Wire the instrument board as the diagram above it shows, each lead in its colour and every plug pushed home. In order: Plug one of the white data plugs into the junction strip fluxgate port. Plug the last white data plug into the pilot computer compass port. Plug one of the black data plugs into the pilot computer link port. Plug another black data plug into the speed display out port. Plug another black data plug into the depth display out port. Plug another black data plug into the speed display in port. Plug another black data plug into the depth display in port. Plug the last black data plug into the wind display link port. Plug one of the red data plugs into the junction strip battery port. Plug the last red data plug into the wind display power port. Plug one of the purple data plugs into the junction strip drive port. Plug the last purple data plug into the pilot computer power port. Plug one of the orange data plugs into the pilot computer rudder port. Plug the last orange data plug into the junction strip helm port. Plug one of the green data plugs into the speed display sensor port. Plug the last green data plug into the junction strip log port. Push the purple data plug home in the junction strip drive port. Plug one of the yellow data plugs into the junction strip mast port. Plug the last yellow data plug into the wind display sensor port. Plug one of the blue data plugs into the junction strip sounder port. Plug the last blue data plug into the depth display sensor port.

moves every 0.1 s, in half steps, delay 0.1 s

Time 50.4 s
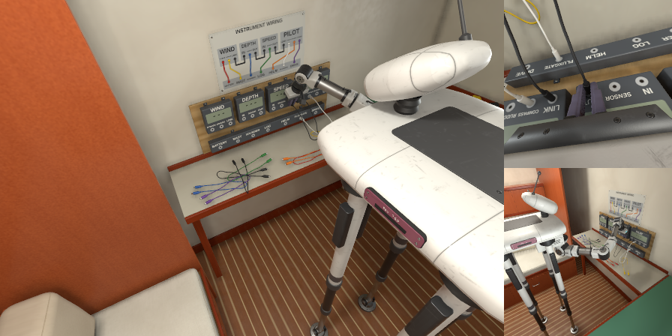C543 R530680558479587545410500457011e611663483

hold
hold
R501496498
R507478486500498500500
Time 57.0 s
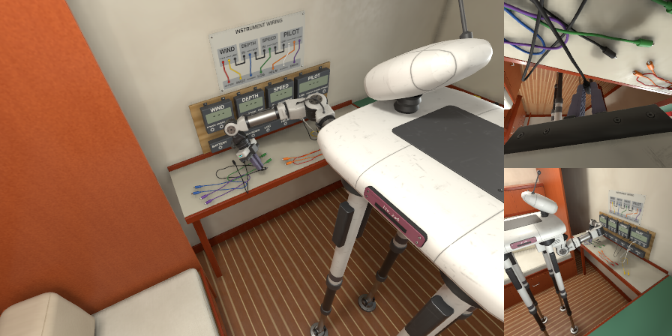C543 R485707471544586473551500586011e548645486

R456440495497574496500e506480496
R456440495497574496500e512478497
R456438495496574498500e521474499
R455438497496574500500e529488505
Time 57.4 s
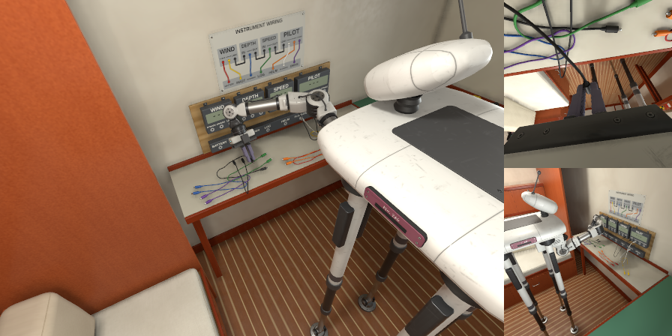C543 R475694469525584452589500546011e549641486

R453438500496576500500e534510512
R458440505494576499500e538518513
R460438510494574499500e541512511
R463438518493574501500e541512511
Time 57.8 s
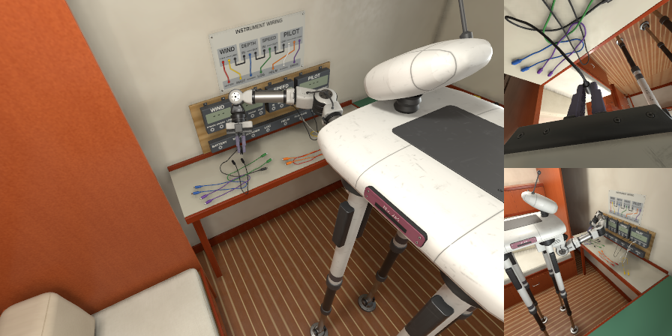C543 R466681470495582443600501493011e556641487

R465436523493574501500e543502507
R469436528493574501500
R469434529494574504500e545480499
R468434527496574505500e545476494
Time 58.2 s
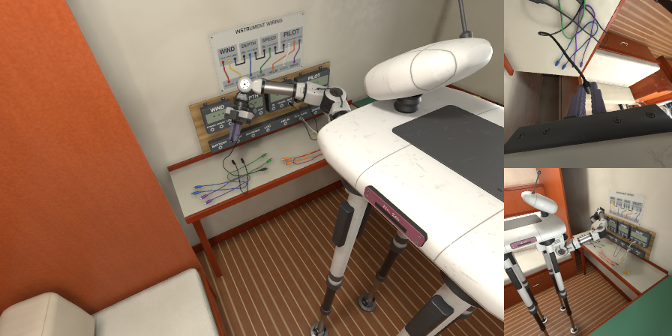C543 R458667475464579450582500442011e565640488

R467434529496576505500e536474493
R467436529497576505500e529468489
R469436529498576508500e522472490
R472434527498574508500e511474490
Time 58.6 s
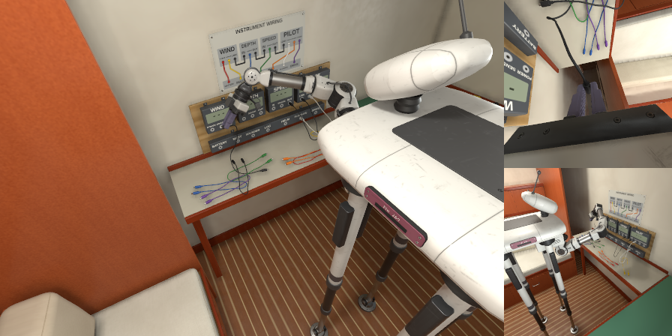C543 R451653481440576475539500408011e573635487

R477434525499574506500e499470488
R483436517499576506500e492464485
R490436511501576507500e482462483
R497436507501576507500e469462481
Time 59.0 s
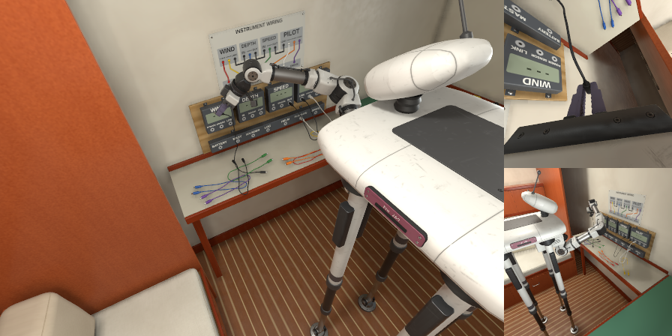C543 R447640485431572510485500401011e573628484

R499434506501576507500e452464480
R502434505504576506500e433468478
R502436505505576504500e415474474
R501438503505574504500e403478468
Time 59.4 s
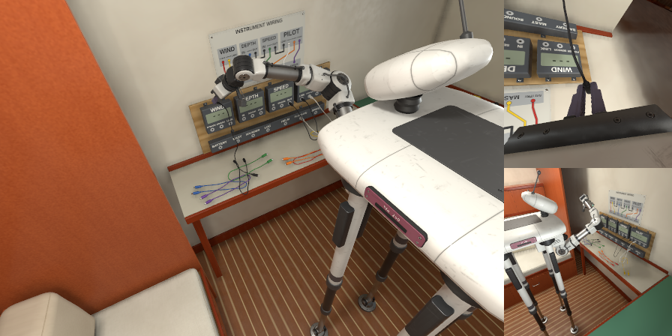C543 R447626486444568547436500423011e564621480

R504440502505570503500e398484463
R504444500505548503500e422490468
R502450501504524502500
R501456503
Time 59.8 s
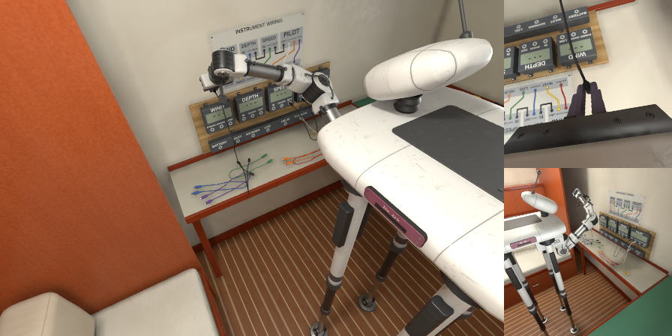C543 R448613487466565568411499455011e545618473

R500462500503502499500
R500478500
hold
hold
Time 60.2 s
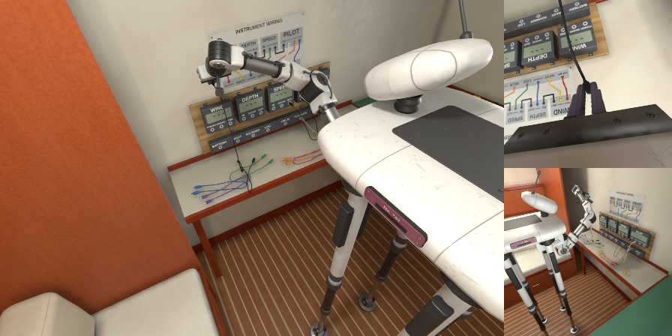C543 R448606487467564569410500457011e542614470

hold
hold
hold
hold
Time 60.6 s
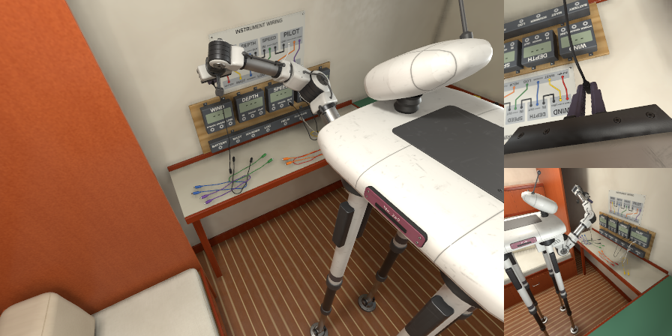C543 R448606487467564569410500457011e542614470

hold
hold
hold
hold
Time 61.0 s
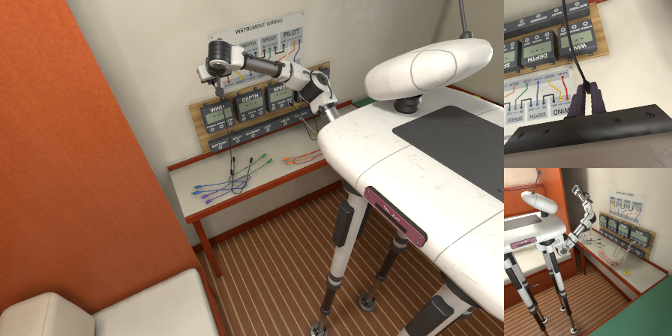C543 R448607487467564569410500457011e542614470

hold
hold
hold
R488490512499498502500e485508499
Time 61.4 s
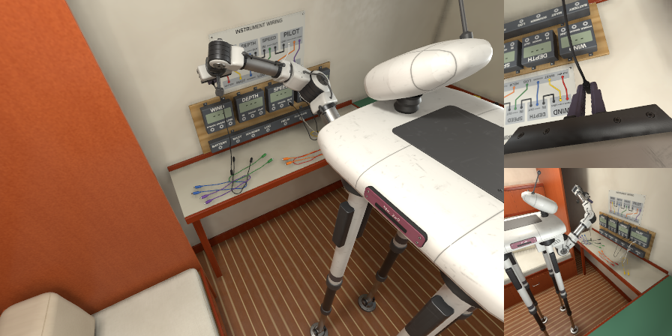C543 R448607487467564569410500457011e542614470

R479476521e469510495
R480452519500500500500
R486432511
R476430500e451480453
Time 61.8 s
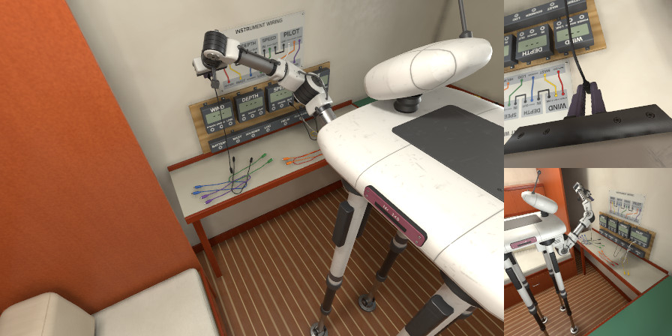C543 R444599490467565569410500456011e537615468

R461448493e435494450
R450476490e438502453
R449492487e448502456
R449498487e451502455
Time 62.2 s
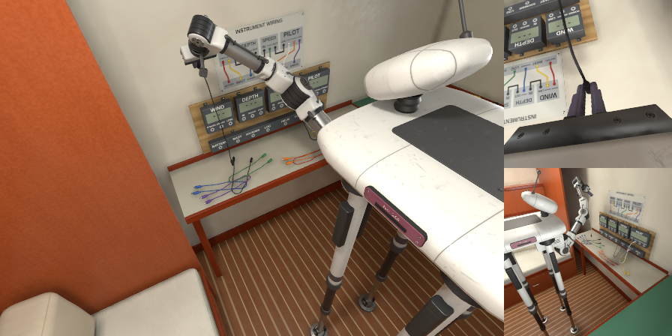C543 R436590489467565569410500457011e525612457

R448498489e449502448
R450500490e453502445
R454504490e457504447
R453520487
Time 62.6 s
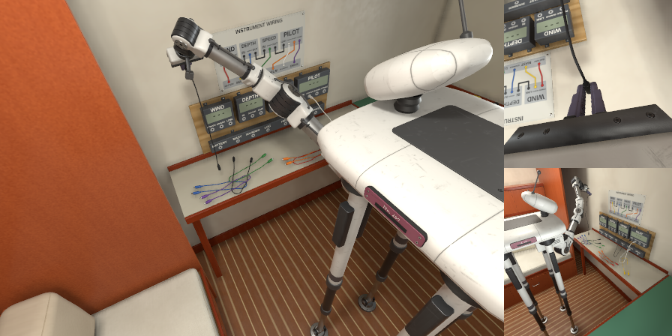C543 R426590487467565569410500457011e514612446

R449540487
R448562489
R456572490
R494556499
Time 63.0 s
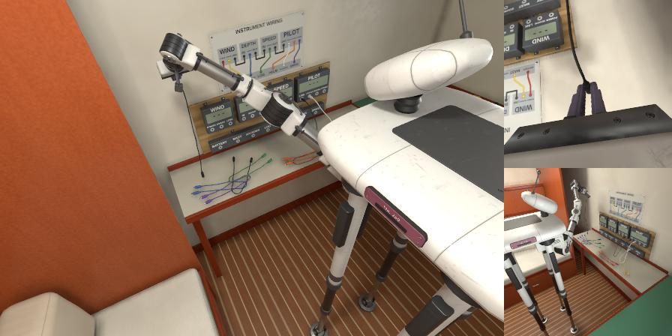C543 R415600484467564569410500457011e507616440

R536534508
R575520515e564522599
R593516517
R606512519e589514588
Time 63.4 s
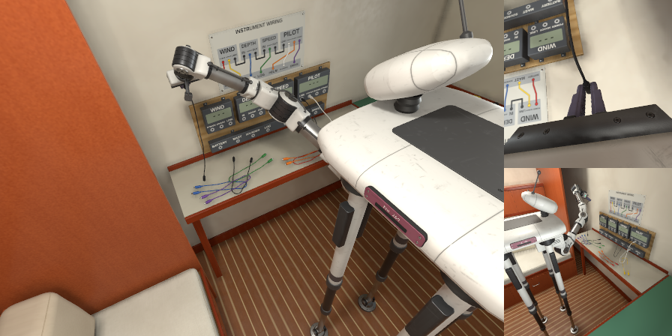C543 R424607486466564569410499456011e513623456

R612510519e594508577
R614512520495500497500
R612518520493500497500
R610526520490500493500e594508549
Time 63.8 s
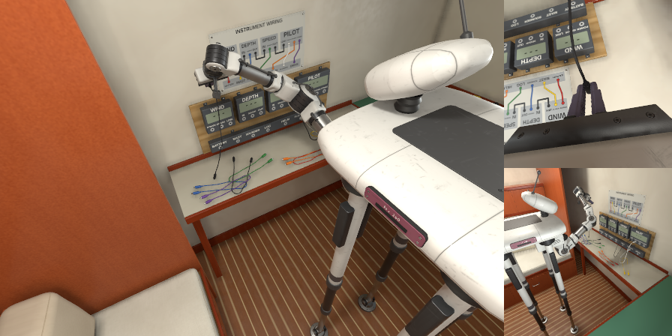C543 R447610490466565568410499456011e532627473

R605538521488502492500e615490538
R598552517489500495500e625486530
R590568516491500496500e621500526
R584578515491500496500e614510520
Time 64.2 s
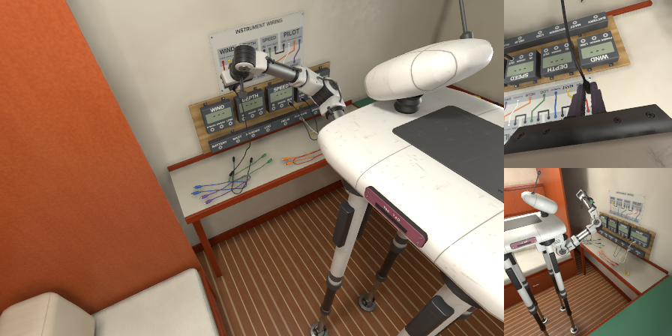C543 R468620494469570564410500456011e555627482

R580582513493500497500e600528518
R578582512493500497500e599530511
R575582513493500497500e598528504
R572584516491500496500e590536502
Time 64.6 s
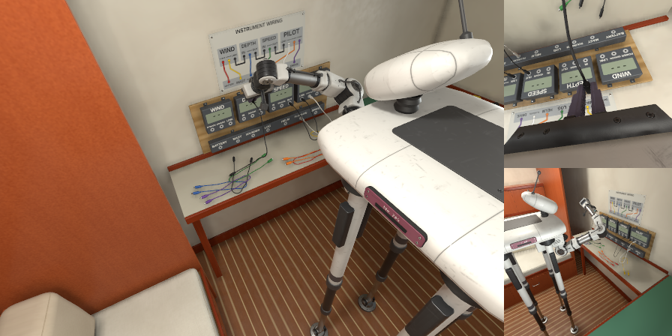C543 R485637497470574561410500456011e578632485

R567590518489500495500e588532495
R560594524486500493500e577532492
R553594527484500492500e562546496
R538594542484500492500e539556503
